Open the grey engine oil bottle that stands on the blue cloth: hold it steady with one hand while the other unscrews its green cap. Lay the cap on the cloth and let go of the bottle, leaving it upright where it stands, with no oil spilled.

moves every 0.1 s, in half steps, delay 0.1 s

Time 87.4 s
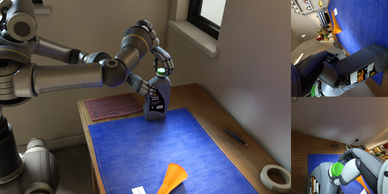C533 R525636512500600500590500457045t513510605i517568605m503568605r490569602l477570592e476608449 L512661508588542523475500597051t513488605i517425605m503425605r489424602l476426591e413653574

R502500501500498500500t500504500i500495500m500495500r500495500l500496500
R502500501500494500500t500499500i500495500m500495500r500495500l500496500
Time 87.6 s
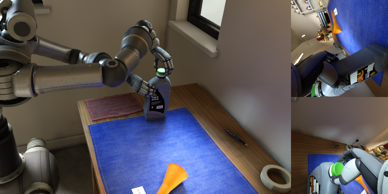C533 R525636512500600500591500457041t513512605i518565605m503565605r490566602l476568592e476608448 L512661508588542523475500597051t513488605i517425605m503425605r489424602l476426591e413653574

R502500501500474500500i500495500m500499500r500495500l500496500
R501500498500448500500i500495500r500495500l500495500
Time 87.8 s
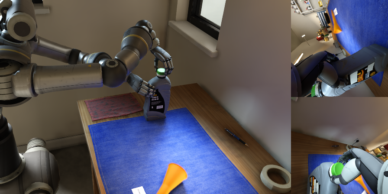C533 R525636512500600500591500459038t513512605i518562605m503563606r490562602l476565592e476608448 L512661508588542523475500597051t513488605i517425605m503425605r489424602l476426591e413653574

R501502498500420500500t499501500i500499500m500499500r500495500l500495500e509506428
R501502498500402500500t499509499i500498499m500497499l501495500
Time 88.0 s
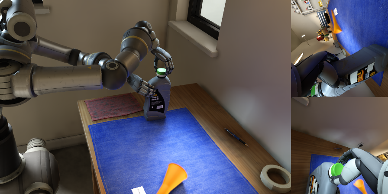C533 R525636512500600500597500476039t514510605i518560605m503563606r490559602l476562592e477609443 L512661508588542523475500597051t513488605i517425605m503425605r489424602l476426591e413653574

R500500500500394500500t499515498i500495499m500495499
R501500498499394502500t499520496i500491498m500495498
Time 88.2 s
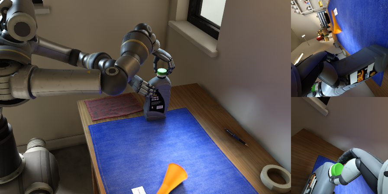C533 R525636512500600500599500511037t515511605i518560605m503562605r490557602l477559592e478610435 L512661508588542523475500597051t513488605i517425605m503424605r489424602l476426591e413653574

R503500499500396500500e497512456
R504500497500396500500t498519497i499490498m501493499r500498500l500498500
